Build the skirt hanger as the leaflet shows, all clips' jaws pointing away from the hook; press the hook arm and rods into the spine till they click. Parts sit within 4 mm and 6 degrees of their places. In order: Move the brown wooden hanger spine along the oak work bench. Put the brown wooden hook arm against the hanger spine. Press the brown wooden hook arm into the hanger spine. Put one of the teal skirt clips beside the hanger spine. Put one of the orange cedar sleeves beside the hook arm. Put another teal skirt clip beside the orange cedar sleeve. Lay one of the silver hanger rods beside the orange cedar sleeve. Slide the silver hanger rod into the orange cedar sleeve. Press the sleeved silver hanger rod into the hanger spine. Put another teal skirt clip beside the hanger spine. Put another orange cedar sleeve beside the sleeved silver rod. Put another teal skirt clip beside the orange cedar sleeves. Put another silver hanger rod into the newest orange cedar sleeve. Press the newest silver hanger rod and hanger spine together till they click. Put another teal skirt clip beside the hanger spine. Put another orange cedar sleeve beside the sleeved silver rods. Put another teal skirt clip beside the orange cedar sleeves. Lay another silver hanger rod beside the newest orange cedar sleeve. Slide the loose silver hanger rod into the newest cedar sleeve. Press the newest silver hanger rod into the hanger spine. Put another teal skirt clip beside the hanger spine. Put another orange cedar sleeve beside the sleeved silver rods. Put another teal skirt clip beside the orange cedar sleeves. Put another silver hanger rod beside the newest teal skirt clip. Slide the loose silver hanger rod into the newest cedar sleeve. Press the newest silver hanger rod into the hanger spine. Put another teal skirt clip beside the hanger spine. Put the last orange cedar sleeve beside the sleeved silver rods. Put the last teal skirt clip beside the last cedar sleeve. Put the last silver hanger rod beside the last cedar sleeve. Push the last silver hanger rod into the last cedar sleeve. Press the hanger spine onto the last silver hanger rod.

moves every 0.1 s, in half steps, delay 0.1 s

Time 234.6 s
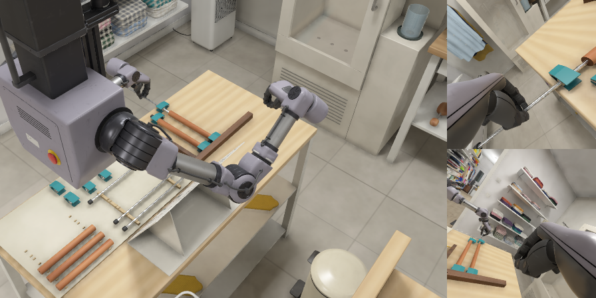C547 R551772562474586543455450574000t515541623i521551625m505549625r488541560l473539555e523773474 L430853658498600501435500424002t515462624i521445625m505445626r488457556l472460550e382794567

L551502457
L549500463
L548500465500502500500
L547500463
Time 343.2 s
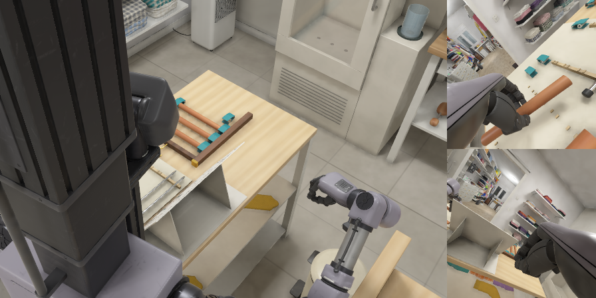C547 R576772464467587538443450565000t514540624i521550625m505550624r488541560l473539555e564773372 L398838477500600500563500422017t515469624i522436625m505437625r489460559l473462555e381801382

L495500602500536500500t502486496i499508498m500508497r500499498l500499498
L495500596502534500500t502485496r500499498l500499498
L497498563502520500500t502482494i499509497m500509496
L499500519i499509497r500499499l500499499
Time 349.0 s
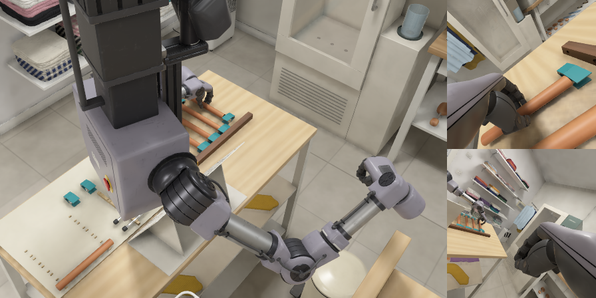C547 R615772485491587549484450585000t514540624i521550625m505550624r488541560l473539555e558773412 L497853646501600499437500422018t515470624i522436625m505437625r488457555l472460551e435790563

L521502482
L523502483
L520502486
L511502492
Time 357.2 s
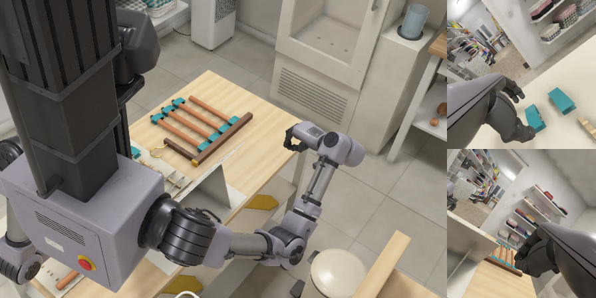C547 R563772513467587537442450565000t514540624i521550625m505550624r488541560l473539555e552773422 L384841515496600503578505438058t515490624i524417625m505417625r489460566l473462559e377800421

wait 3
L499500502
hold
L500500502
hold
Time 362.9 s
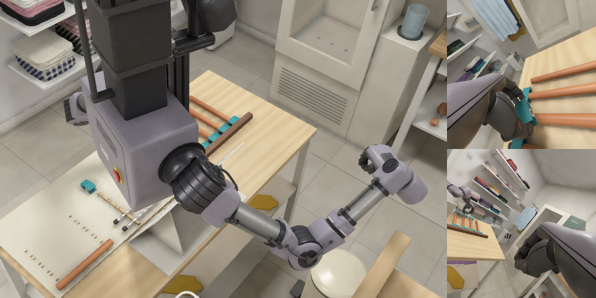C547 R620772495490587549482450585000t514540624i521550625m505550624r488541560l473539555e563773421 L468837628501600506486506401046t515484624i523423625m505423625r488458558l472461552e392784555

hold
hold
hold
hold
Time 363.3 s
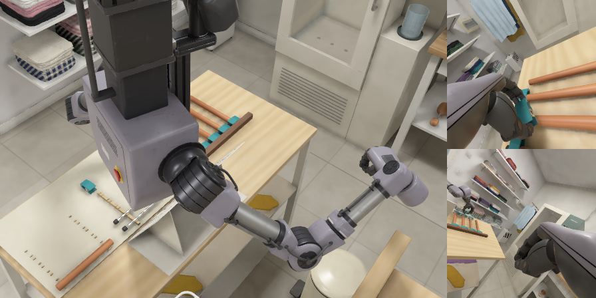C547 R619772495490587549483450585000t514540624i521550625m505550624r488541560l473539555e563773421 L468838628501600506486506401046t515484624i523423625m505423625r488458558l472461552e394784557

hold
L505500540500514500500
L511500581500530497500
L511496598500534497500
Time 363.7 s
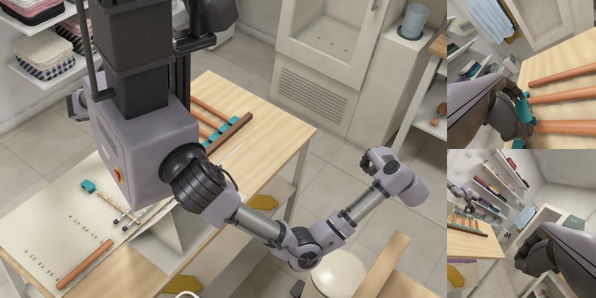C547 R620772494490587549483450585000t514540624i521550625m505550624r488541560l473539555e563773421 L469838633501600505478506403046t515484624i523423625m505423625r488458558l472461552e394782560

L508498595501534499500
L511500592500534497500
L512502594500534497500
L509510594501534499500
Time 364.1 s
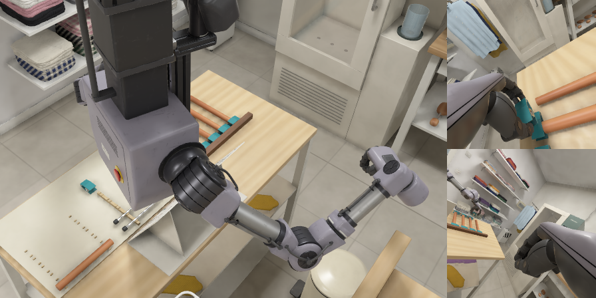C547 R620772495490587549483450585000t514540624i521550625m505550624r488541560l473539555e563773421 L471838657505600504451506413046t515484624i523423625m505423625r488458558l472461552e402776575

L508524584501530499500
L509548553501520499500
L507566521
L501550501500502500500
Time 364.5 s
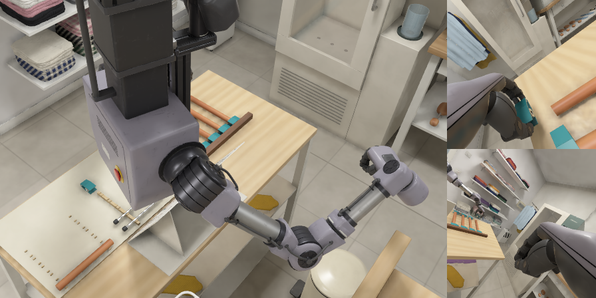C547 R620772495490587549483450585000t514540624i521550625m505550624r488541560l473539555e563773421 L473847670506600503438506422046t515484624i523423625m505423625r488458558l472461552e418779579

L500518497
hold
L500502500
hold
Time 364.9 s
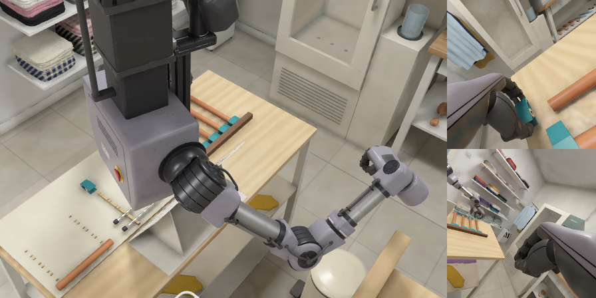C547 R619772495490587549483450585000t514540624i521550625m505550624r488541560l473539555e563773421 L473849669506600504438507422046t515484624i523423625m505423625r488458558l472461552e420780579

hold
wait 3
L499500499
hold
hold
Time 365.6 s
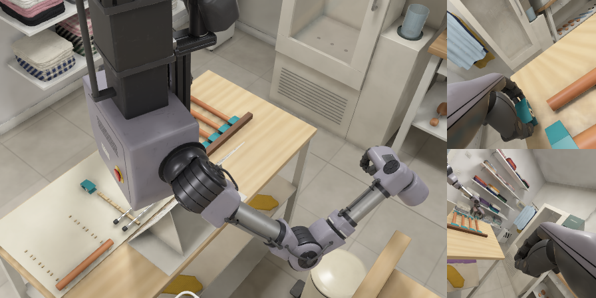C547 R620772495490587549483450585000t514540624i521550625m505550624r488541560l473539555e563773421 L473849669506600504438506422046t515484624i523423625m505423625r488458558l472461552e420780579

hold
L499510499503502497500
L497520497506502494500
L499522496504502496500
L500518500
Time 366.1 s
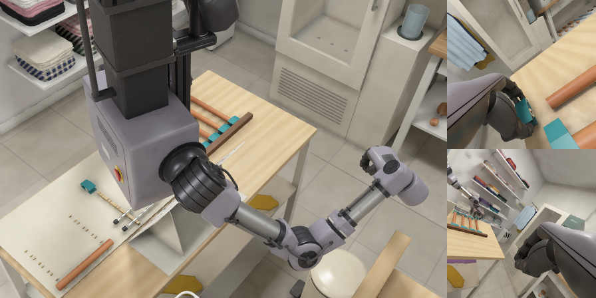C547 R620772495490587549483450585000t514540624i521550625m505550624r488541560l473539555e563773421 L472851669508600506437509423046t515484624i523423625m505423625r488458558l472461552e419781578

L501508501
L500504500
hold
hold
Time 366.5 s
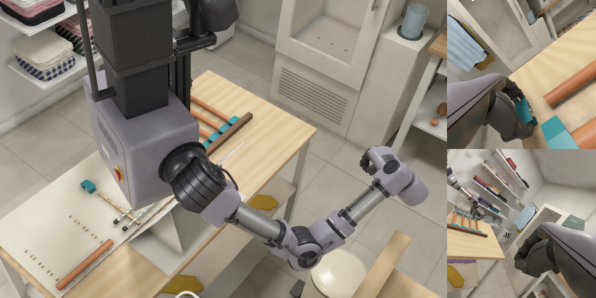C547 R620772495490587549483450585000t514540624i521550625m505550624r488541560l473539555e563773421 L473853669509599506437510423046t515484624i523423625m505423625r488458558l472461552e421781578

hold
Lt500497500i500502500m500502500
Lt500499500i500500501m500501500
Lt500501500i500499500m500499500
hold
Lt500502500i500499499m500499500
Li500499500m500499500
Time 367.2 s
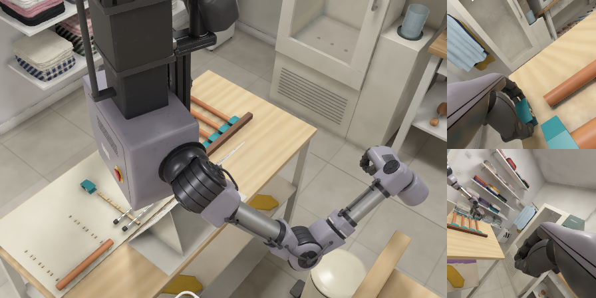C547 R620772495490587549483450585000t514540624i521550625m505550624r488541560l473539555e563773421 L473853669509599506437510423048t515484624i523421626m505422625r488458558l472461552e421781578

Lt500506500i500496500m500496500
Lt500507500
Lt500508500
hold
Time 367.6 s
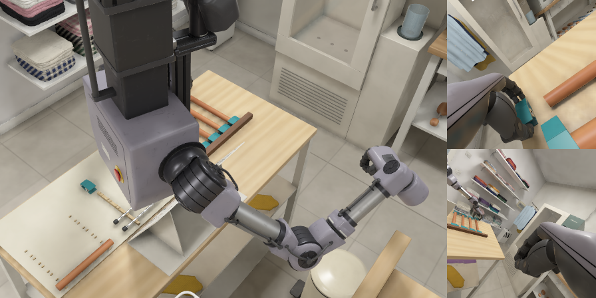C547 R620772495490587549483450585000t514540624i521550625m505550624r488541560l473539555e563773421 L473853669509599506437510423053t515486624i524418626m505418625r488458558l472461552e421781578

Lt500506501
hold
L497490497
L494464494
L493438490500496500500t500499500i500499500m500499500r500501503l500501502
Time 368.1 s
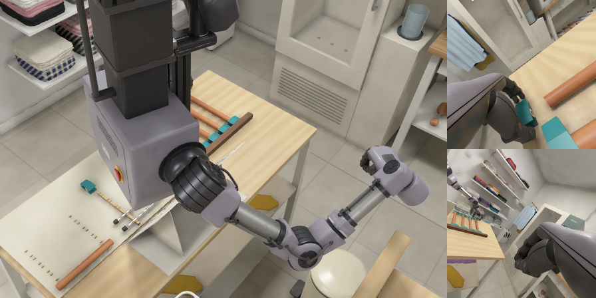C547 R620772495490587549483450585000t514540624i521550625m505550624r488541560l473539555e563773421 L473853669509599506437510423060t515492624i524417626m505417625r488458558l472461552e420781578

L493426479497492500500t500497500r500501505l500501504
L497438456493484501500r500501506l500501505
L499468432487476501500r500501505l500501505
L498492416484472501500t500499500
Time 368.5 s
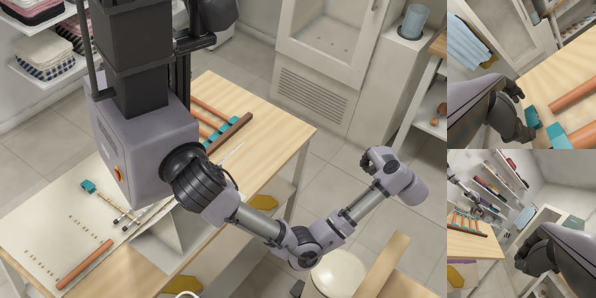C547 R619772495490587549483450585000t514540624i521550625m505550624r488541560l473539555e563773421 L471838662507600504445507417059t515491625i524417626m505417625r489459563l473462556e402774577

L495502416484470504500t500499500r500500502
L493502415484468504500r500500501l500500501
L495502416483470502500
L493502415483470502500
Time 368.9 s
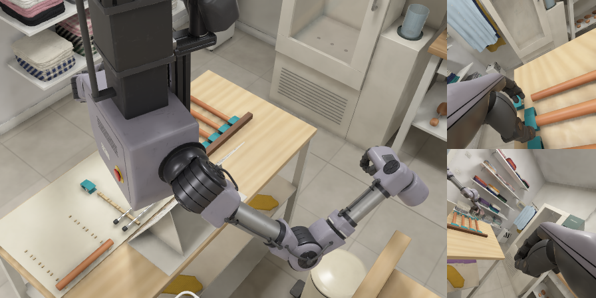C547 R620772495490587549483450585000t514540624i521550625m505550624r488541560l473539555e563773421 L470837643506600494465497406058t515490625i524417626m505417625r489460566l473462559e394774571

L495502416484470504500
L496500435487476504500
L498502469491488503500
hold
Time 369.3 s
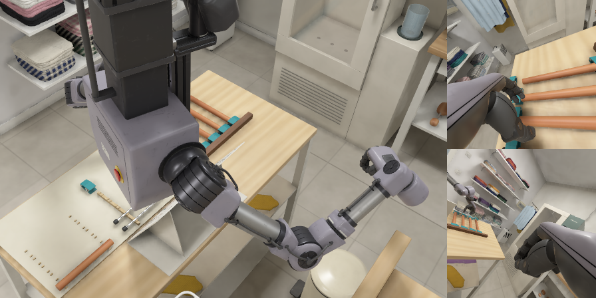C547 R620772495490587549483450585000t514540624i521550625m505550624r488541560l473539555e563773421 L470837627506599487483488402058t515490625i524417626m505417625r489460566l473462559e392776567

hold
hold
L500500500 B499497504
B497488514
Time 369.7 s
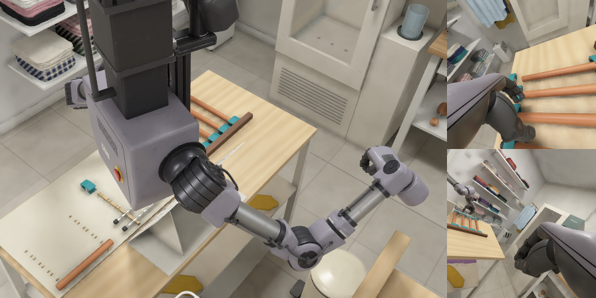C547 R620772495490587549483450585000t514540624i521550625m505550624r488541560l473539555e563773421 L469838627505599485484486402058t515490625i524417626m505417625r489460566l473462559e392776567

B495476528
B493464541
B491453553
B490446562
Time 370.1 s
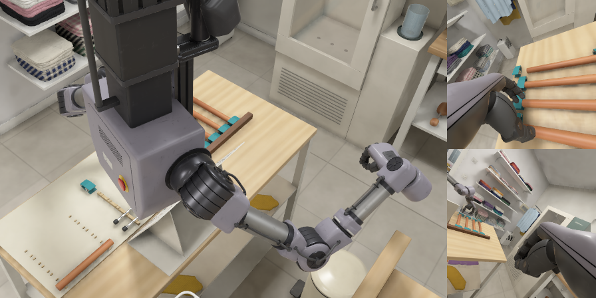C547 R620772498486587548476450583000t514540624i521550625m505550624r488541560l473539555e570773421 L460837619506599485492486401058t515490625i524417626m505417625r489460566l473462559e388776552

B490442568
B490440571
B490440570
B490443566
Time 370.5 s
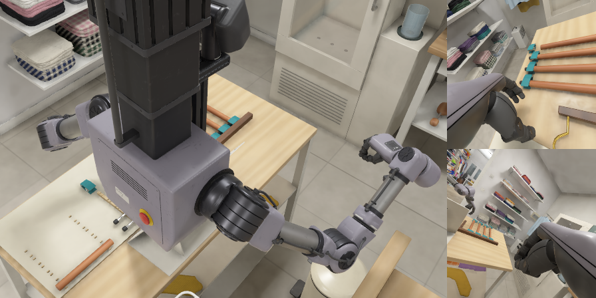C547 R621772507477587544459450577000t514540624i521550625m505550624r488541560l473539555e588773421 L440837592510599487512486402058t515490625i524417626m505417625r489460566l473462559e383776513

B491447562
B492456552
B494466540
B496478525
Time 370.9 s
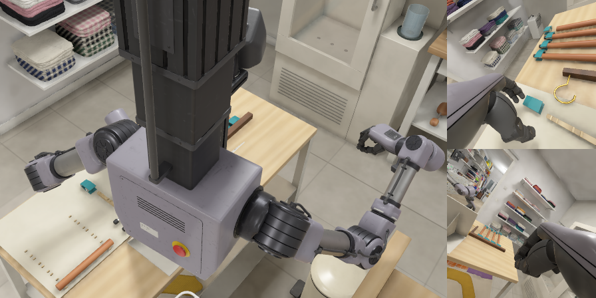C547 R621772515469587539446450568000t514540624i521550625m505550624r488541560l473539555e604773425 L427838564512599489531486406058t515490625i524417626m505417625r489460566l473462559e386776476

B498490512
hold
hold
hold
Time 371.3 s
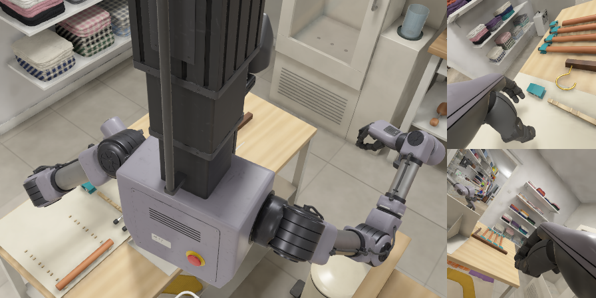C547 R621772517467587537442450565000t514540624i521550625m505550624r488541560l473539555e609773426 L425838557512599490535486407058t515490625i524417626m505417625r489460566l473462559e388776467

hold
hold
hold
L514500472495488497500t500499500i500501500m500501500
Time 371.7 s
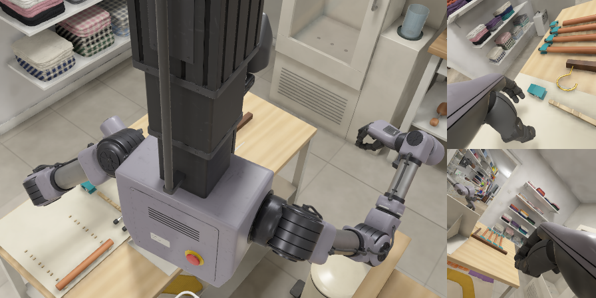C547 R621772517467587537443450565000t514540624i521550625m505550624r488541560l473539555e608773426 L424838557512599489535486407058t515490625i524417626m505417625r489460566l473462559e388776467

L527500442489476497500t500496500i500504500m500505500
L532502430487472497500t500492500i499508500m500508500
L533502432486472495500t500490500i499510500m500510500
L531500435484472496500t500489500i499511500m500511500
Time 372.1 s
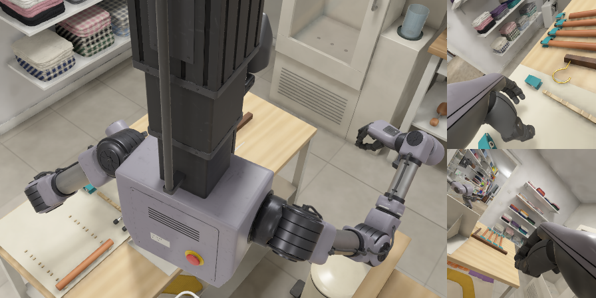C547 R621772517467587537443450565000t514540624i521550625m505550624r488541560l473539555e608773426 L429837547516598486548480414051t515487625i523420626m505421625r489460566l473462559e390780462

L533500432484472496500t500490500i499511500m500511500
L535502432486472495500t500490500i499506500m500505500
L533504432484472496500t500496500i499506500m500505500
L532512437487476497500t500496500m500504500
